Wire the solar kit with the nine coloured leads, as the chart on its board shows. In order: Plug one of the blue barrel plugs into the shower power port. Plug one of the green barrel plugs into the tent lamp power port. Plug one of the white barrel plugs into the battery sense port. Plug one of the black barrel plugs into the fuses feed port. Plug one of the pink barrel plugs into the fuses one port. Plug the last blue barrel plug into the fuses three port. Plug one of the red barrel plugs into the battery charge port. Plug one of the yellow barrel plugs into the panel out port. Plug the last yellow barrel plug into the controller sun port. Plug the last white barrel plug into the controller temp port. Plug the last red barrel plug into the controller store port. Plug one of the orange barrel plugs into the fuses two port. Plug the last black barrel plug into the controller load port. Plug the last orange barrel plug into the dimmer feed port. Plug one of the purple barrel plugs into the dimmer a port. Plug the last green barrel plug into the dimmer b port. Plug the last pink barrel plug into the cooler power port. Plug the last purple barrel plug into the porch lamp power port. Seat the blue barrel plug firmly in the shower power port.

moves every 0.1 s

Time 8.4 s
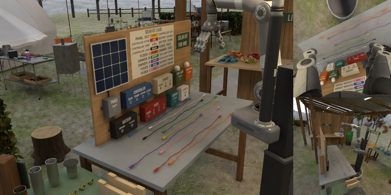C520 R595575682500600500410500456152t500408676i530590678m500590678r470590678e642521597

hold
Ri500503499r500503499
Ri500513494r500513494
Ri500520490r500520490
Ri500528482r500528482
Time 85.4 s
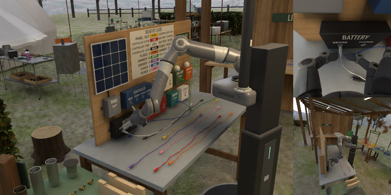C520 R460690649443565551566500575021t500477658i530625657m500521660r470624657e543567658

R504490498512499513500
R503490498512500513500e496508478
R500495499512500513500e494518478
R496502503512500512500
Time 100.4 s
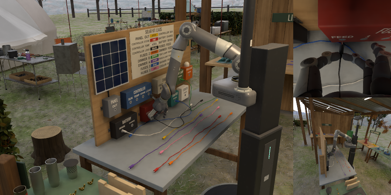C520 R502702706463587533567501574005t500482659i530595676m500511660r470595676e561549688

R496500503
R497499503
R498499502
hold
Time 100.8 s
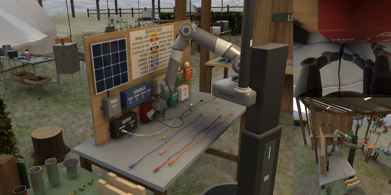C520 R500702707463587533567501574005t500482659i530595676m500511659r470595676e561549688

hold
R500499503t500518488m500476484
R501498505t500521486m500472480
R501497506
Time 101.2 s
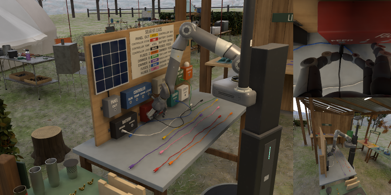C520 R500701708462587533567501575005t500482660i530595676m500510660r470595676e561549688

R501498507m500472480
R500498508t500522485
R499499509
hold
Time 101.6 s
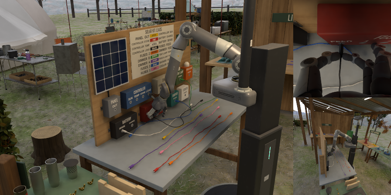C520 R500701708462587532566501575005t500482660i530595676m500510660r470595676e561548688

R500499508
R501499506
R503500504501501501500
R503501502503501503500m500471478
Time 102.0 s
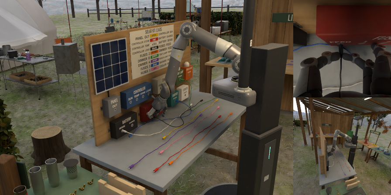C520 R500700709461586533566501575005t500482660i530595676m500511661r470595676e562548689

R503501502505501505500
R503501502506500507500
R502501502506500507500
R502501502506500507500
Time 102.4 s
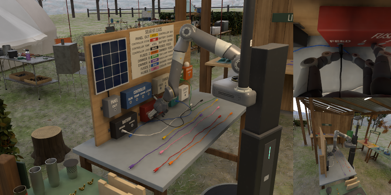C520 R501701709454579539565500576005t500482660i530595676m500511661r470595676e562552694

R502500501506500507500
R501500501506500507500
R501501501506500508500
R501501501507500508500m500470476
